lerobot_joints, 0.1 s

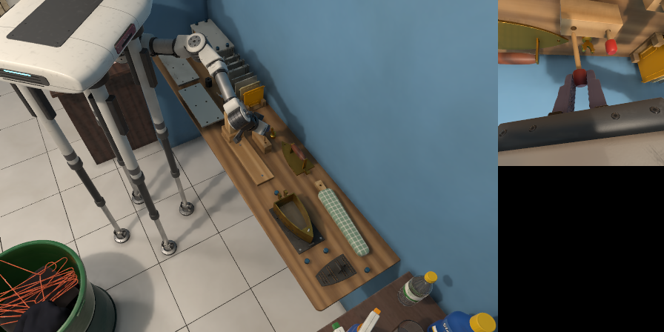R joints 86 103 112 63 104 96 57, 97 -660 154, 58 -31 -75, 41 91 -6, 19. Torso joints 660. Base. Camera -892 -850 1272, 57 15 -81, 25 -97 0
{"j1.pos": 86.0, "j2.pos": 103.1, "j3.pos": 112.2, "j4.pos": 62.9, "j5.pos": 104.5, "j6.pos": 96.5, "j7.pos": 57.0, "grip.pos": 17, "t1.pos": 660.3, "forward.pos": 0.0, "left.pos": 0.0, "turn_left.pos": 0.0}

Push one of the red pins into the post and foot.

{"j1.pos": 85.0, "j2.pos": 103.6, "j3.pos": 110.6, "j4.pos": 67.1, "j5.pos": 104.3, "j6.pos": 97.5, "j7.pos": 44.4, "grip.pos": 0, "t1.pos": 660.2, "forward.pos": 0.0, "left.pos": 0.0, "turn_left.pos": 0.0}
